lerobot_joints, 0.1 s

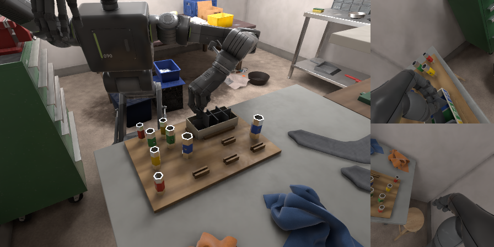R joints 143 21 -84 99 -84 97 -102, 436 -15 337, 0 0 -100, 100 0 0, 96, tips 15 -12 123, 21 106 124, 4 106 125, -13 107 122, -28 104 102. L joints 69 76 -47 108 112 -72 -41, 448 309 84, 3 -4 -100, -37 93 -5, 0, tips 15 -39 124, 23 -53 125, 6 -53 125, -10 -43 56, -22 -42 51. Torso joints 172. Camera 1013 225 467, -79 5 -61, 8 100 -2
{"right_j1.pos": 142.8, "right_j2.pos": 21.0, "right_j3.pos": -84.1, "right_j4.pos": 98.8, "right_j5.pos": -83.6, "right_j6.pos": 96.9, "right_j7.pos": -101.5, "right_grip.pos": 100, "right_thumb_x.pos": 14.9, "right_thumb_y.pos": -12.0, "right_thumb_z.pos": 123.1, "right_index_x.pos": 21.1, "right_index_y.pos": 105.6, "right_index_z.pos": 124.2, "right_middle_x.pos": 3.9, "right_middle_y.pos": 106.3, "right_middle_z.pos": 125.3, "right_ring_x.pos": -12.6, "right_ring_y.pos": 106.7, "right_ring_z.pos": 121.6, "right_little_x.pos": -28.2, "right_little_y.pos": 104.3, "right_little_z.pos": 102.2, "left_j1.pos": 69.1, "left_j2.pos": 76.4, "left_j3.pos": -47.4, "left_j4.pos": 107.6, "left_j5.pos": 111.7, "left_j6.pos": -72.4, "left_j7.pos": -41.3, "left_grip.pos": 0, "left_thumb_x.pos": 15.1, "left_thumb_y.pos": -39.3, "left_thumb_z.pos": 124.0, "left_index_x.pos": 23.5, "left_index_y.pos": -53.2, "left_index_z.pos": 125.1, "left_middle_x.pos": 6.1, "left_middle_y.pos": -52.8, "left_middle_z.pos": 125.1, "left_ring_x.pos": -10.1, "left_ring_y.pos": -42.7, "left_ring_z.pos": 56.3, "left_little_x.pos": -21.8, "left_little_y.pos": -41.5, "left_little_z.pos": 51.1, "t1.pos": 171.7}

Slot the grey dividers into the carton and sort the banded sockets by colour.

{"right_j1.pos": 142.8, "right_j2.pos": 21.0, "right_j3.pos": -84.1, "right_j4.pos": 98.8, "right_j5.pos": -83.6, "right_j6.pos": 96.9, "right_j7.pos": -101.5, "right_grip.pos": 100, "right_thumb_x.pos": 14.9, "right_thumb_y.pos": -12.0, "right_thumb_z.pos": 123.1, "right_index_x.pos": 21.1, "right_index_y.pos": 105.6, "right_index_z.pos": 124.2, "right_middle_x.pos": 3.9, "right_middle_y.pos": 106.3, "right_middle_z.pos": 125.3, "right_ring_x.pos": -12.6, "right_ring_y.pos": 106.7, "right_ring_z.pos": 121.6, "right_little_x.pos": -28.2, "right_little_y.pos": 104.3, "right_little_z.pos": 102.2, "left_j1.pos": 66.9, "left_j2.pos": 76.7, "left_j3.pos": -48.1, "left_j4.pos": 107.8, "left_j5.pos": 111.1, "left_j6.pos": -70.0, "left_j7.pos": -42.6, "left_grip.pos": 1, "left_thumb_x.pos": 16.1, "left_thumb_y.pos": -49.5, "left_thumb_z.pos": 120.2, "left_index_x.pos": 22.4, "left_index_y.pos": -48.2, "left_index_z.pos": 123.3, "left_middle_x.pos": 5.6, "left_middle_y.pos": -47.1, "left_middle_z.pos": 122.2, "left_ring_x.pos": -10.6, "left_ring_y.pos": -42.2, "left_ring_z.pos": 56.4, "left_little_x.pos": -21.1, "left_little_y.pos": -40.8, "left_little_z.pos": 52.0, "t1.pos": 171.7}
